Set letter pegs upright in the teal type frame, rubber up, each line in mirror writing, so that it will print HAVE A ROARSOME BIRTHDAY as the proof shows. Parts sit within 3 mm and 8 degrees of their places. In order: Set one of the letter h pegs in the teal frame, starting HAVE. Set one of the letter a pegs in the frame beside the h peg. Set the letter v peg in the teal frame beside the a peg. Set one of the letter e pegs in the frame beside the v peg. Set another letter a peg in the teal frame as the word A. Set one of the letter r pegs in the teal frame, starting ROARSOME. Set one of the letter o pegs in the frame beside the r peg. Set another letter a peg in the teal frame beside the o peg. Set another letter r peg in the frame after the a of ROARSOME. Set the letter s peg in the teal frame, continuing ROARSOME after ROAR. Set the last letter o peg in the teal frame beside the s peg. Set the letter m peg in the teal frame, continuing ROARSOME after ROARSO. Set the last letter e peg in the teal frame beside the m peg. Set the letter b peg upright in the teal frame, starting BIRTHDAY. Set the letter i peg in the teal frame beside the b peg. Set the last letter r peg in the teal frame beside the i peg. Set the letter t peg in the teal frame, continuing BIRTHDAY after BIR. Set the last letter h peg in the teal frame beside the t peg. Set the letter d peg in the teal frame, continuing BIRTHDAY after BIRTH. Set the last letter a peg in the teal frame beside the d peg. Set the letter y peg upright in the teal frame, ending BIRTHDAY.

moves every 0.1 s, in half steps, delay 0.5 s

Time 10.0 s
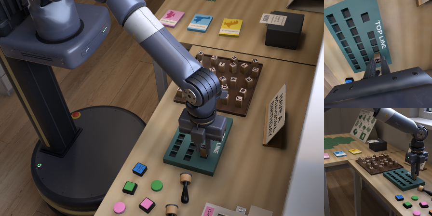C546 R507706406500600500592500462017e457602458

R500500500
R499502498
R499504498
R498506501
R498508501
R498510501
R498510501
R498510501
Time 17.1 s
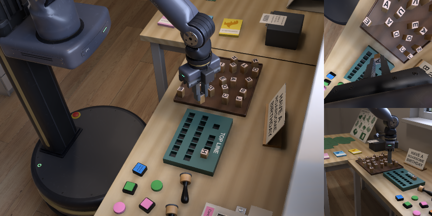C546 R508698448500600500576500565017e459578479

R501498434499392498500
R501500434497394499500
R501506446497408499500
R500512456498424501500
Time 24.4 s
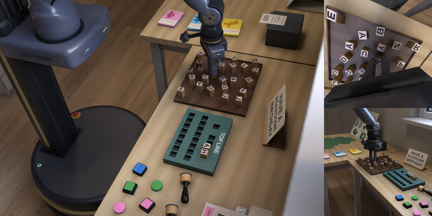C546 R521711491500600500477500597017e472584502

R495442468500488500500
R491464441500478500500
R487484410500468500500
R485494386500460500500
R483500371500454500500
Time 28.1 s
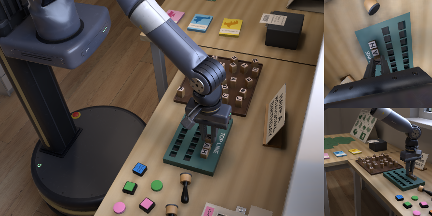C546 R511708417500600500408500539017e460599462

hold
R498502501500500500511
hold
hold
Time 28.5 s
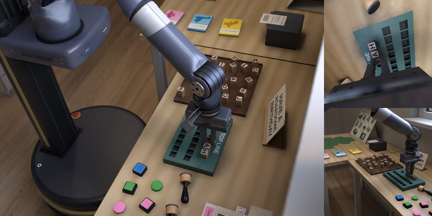C546 R511710417501600500408500539017e460601462

hold
R500490500
R498480501
R498464504500502500500
R495450507500506500500
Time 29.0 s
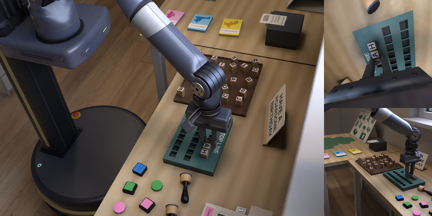C546 R511711417500600500408500539025e461601462

R491454524500520500500
R483476550500542500500
R474490578501566502500
R466496601501586502500
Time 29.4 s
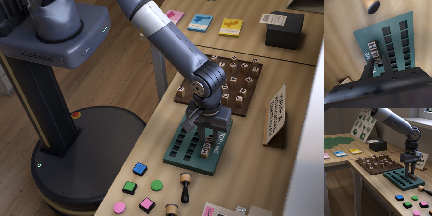C546 R511709417500600500408500539028e460600462

R461498615500602500500
R459500621502606499500
R459500621503606501500
R458500619503604501500
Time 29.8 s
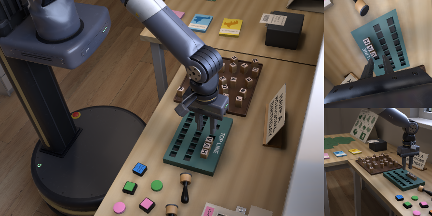C546 R509701422501600500416501554028e458590466

R464504605502592499500
R470510580502572499500
R481516551503548501500
R490518527501524502500
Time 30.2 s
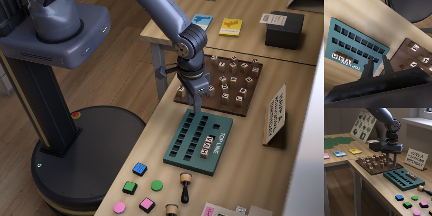C546 R502701446501600499470501595028e457577477

R496514509501510502500
hold
R499502498
hold
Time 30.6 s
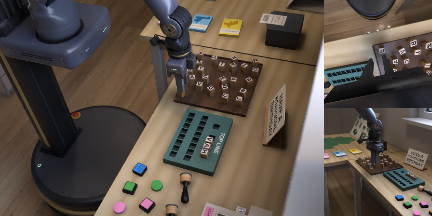C546 R494702468501600499536500593028e456570488

hold
hold
hold
hold
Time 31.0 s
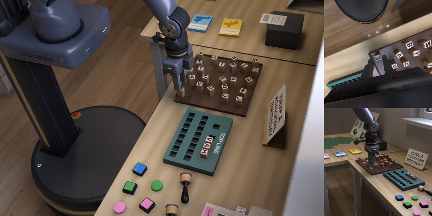C546 R493705471500600500546500589028e458571489

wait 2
R497506499
R497514499
R497520499
R498522501
R500518500
R500512500499500498472
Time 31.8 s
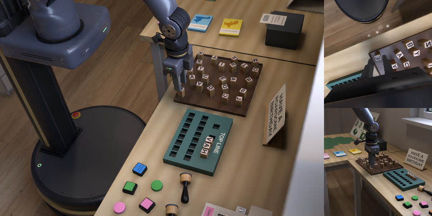C546 R493705471500600500546500589028e458572489

R497506499
hold
hold
hold
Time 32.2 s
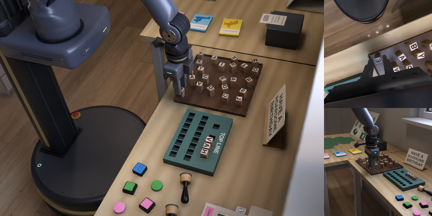C546 R493710471500600500546500589028e460574488

R498490501
R498474501
R499452498500502500500
R502436492500506500500
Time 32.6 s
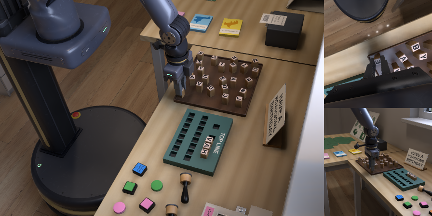C546 R493711471500600500546500589017e461576487

R508444474500522500500
R518464452502542499500
R528484426503564501500
R536494407501578502500
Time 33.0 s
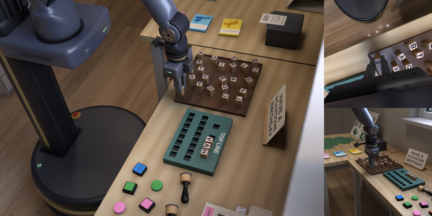C546 R493707471500600500546500589017e460574488

R542498397500588500500
R544500393499592498500
R543500391499594498500
R541500395500592500500
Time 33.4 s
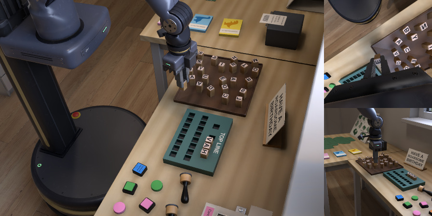C546 R496698464500600500565500576017e454568488

R535506413500578500500
R528512428499564498500
R518512455499540498500
R509512476499520498500
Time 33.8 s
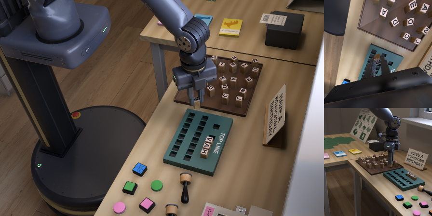C546 R506697441500600500598500520017e457577477

hold
R499502498500502500500
hold
hold
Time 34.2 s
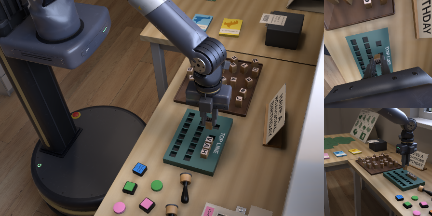C546 R513699424500600500594500467017e459590468

hold
R498506501
R498516501
R498524501
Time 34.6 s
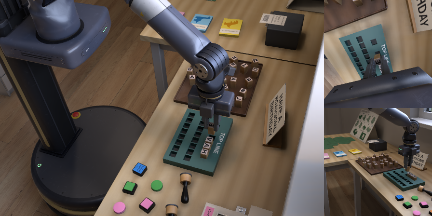C546 R513701422500600500592500462017e460593466

R497524502
R497520502
R498514501
R500512500
R498514501
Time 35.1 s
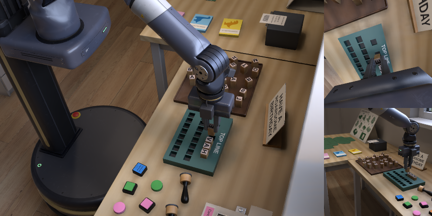C546 R514703422500600500592500462017e460595466

R498512501
R497508499
R498504501
hold
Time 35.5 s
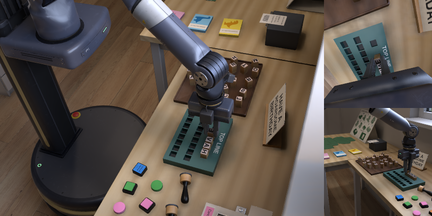C546 R513707422500600500592500462017e461597465

hold
R498500501500500500511
hold
hold
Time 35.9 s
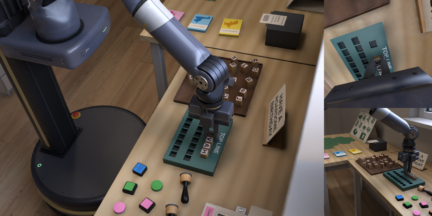C546 R513710422500600500592500462017e462599464

hold
R500492500
R500480500
R498466504500498500500
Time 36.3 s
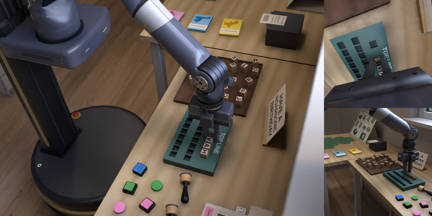C546 R513710422500600500592500462024e462599464

R497452506500494500500
R495456524500480500500
R496474549499458498500
R493492576498436501500
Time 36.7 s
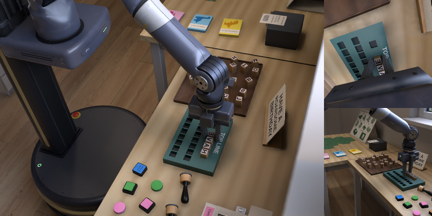C546 R513710422500600500592500462028e462599465

R489498601498416501500
R489498615500404500500
R488498618500400500500
R488500618500400500500
